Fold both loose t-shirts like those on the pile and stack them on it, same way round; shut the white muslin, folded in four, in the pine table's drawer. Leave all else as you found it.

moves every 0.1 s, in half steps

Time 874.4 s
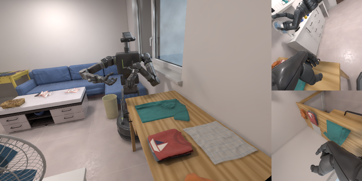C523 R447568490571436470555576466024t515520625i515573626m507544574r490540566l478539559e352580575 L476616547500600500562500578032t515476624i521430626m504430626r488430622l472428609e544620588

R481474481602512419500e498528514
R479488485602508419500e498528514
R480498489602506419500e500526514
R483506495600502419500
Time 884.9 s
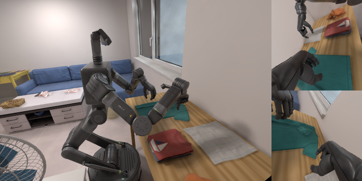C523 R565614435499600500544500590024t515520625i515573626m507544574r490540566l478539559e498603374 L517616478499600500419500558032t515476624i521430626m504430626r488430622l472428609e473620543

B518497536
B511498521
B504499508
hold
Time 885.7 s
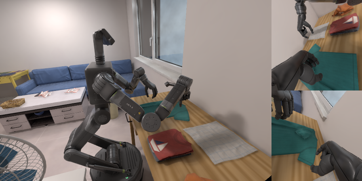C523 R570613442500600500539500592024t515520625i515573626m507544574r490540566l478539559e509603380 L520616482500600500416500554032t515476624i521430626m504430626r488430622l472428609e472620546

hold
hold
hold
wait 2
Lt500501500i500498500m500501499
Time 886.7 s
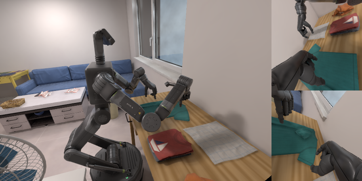C523 R570613442500600500539500592024t515520625i515573626m507544574r490540566l478539559e510603380 L520616483500600500416500554056t515500626i517405627m505454596r489455598l475452598e473620546

Lm501506474r502510460l505517460
Lt500508498m500500487l501505473
Lm500500494r500499493l500499486
Lr500500498
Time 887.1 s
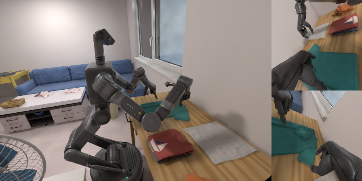C523 R570613442500600500539500592024t515520625i515573626m507544574r490540566l478539559e510603380 L520616483500600500416500554071t515512623i515396624m506456575r490460567l479461562e473620546

Lr500500499l500499497
hold
Ll500500499
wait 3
R503498504500496500500t500502500i500498500 L495498493500504500500t500491501i500505501e505496503
R507500505500492500500t501508499i501493499r500501499 L489498484500508500500t500485501i500511501e509490505
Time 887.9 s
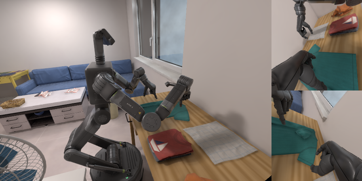C523 R571613443500600500537500593022t515521625i515573626m507544574r490540566l478539559e510603380 L520616481499600500417500555065t515507624i515400625m506456574r490460566l479461560e473620547

R509502507500488500500t500504500i500497500r500501500 L488500478500512500500t500485501i500512501e511488506
R509504507500486500500t500506499i500495499 L488500476500512498500t500488500i500508499e511490504
R511506506500484500500t501511497i501489497m500500498r500500498l501501498 L486504474500514500500t500488500i500508499
R511508506500484498500t500499500i499500500m500500501r500499500l501500500 L483504470500516500500t500486500i500511500
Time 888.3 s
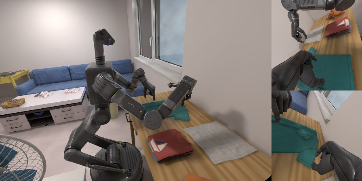C523 R573615444499600500527500596008t516531623i516563624m507544573r490541565l479539558e512602383 L517617476500600500422499563041t515491624i515412625m506456574r490460566l479461560e475618547

R511510506500484498500 L483506468498516500500t500487500i500513500e508492499
R513510506500484500500i499506502r500500501 L483508468498516500500t500489500i500512500e512484510
R513514508500484500500l500500501 L483512470500516500500t500491500i500512500e509488505
R513518508500482500500 L483514470500518500500t500499500i500505500
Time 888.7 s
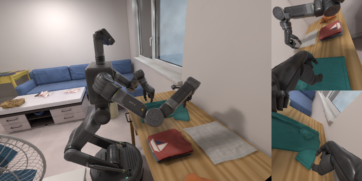C523 R576618445500600500516500599017t515525624i515569626m507544575r490540566l479539559e514600386 L514619469500600500430499571021t515477624i515427626m506456574r490460566l479461560e477616547

R511518508500482498500 L482516466500518498500t501495499i501509499m500500499r500499499l500500499
R511518506500484498500 L483518468498518498500t500501500i500502500m500500501r500499500l500501500e506498497
R511522506500484500500 L483520470500516500500t500497500i500504500m500500501l500501500e511488506
R511526506500484500500 L483522472500516500500t500495499i500505499m500500501l501500500e509490505
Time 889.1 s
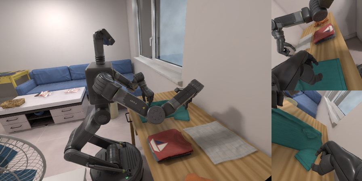C523 R579623446500600500504500600017t515525624i515569626m507544575r490540566l479539560e516599389 L511623463500600501439499579017t515476624i516432625m506457574r490459566l479462559e478615546

R511526506500484500500 L483524470498518500500t501483496i502516495m500500497r500500497l500499498
R509528505500484500500 L483526472498518500500t500499500i500501500m501500500r499500500l500499500
R509526505500484498500 L484524474500516500500t500494499i500505499m500500499r500500499l500500499
R507526505500486498500 L484526476500514500500t499508502i498491503m500500502r500500502l500500501
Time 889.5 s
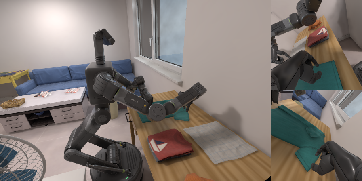C523 R582629447500600500493500600017t515525624i515569626m507544575r490540566l479539560e518598393 L508629457500600500449500586006t515468623i516439624m506457573r490459565l479461559e478616545

R507526505500488500500 L486526476500514500500
R505526505500488500500 L486526478498514500500l500500501
R505528503500488500500 L487526480498514498500
R503528504500490498500 L487528484500514498500
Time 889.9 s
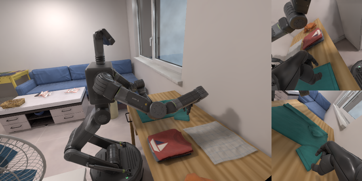C523 R583635447499600501484499599017t515525624i515569626m507544575r490540566l479539560e519597397 L506634452500600500458500591014t515474624i515433626m506456575r490459566l478461559e477618543

R503528504500492498500 L490530485500512500500
R503530504498492500500 L490532487500510500500
R503530504498492500500 L490534489500508500500
R501528504500494500500 L492532491500508500500
